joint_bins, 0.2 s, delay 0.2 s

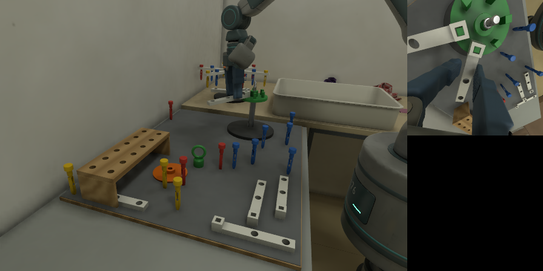R joints 29 34 92 5 63 -66, 523 -252 167, -10 14 -99, -55 82 17, 29. Torso joints 142. Base. Camera 485 648 409, 15 -90 -41, -98 -18 3

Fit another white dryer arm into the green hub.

116 117 148 128 119 122 82 128 128 128 128
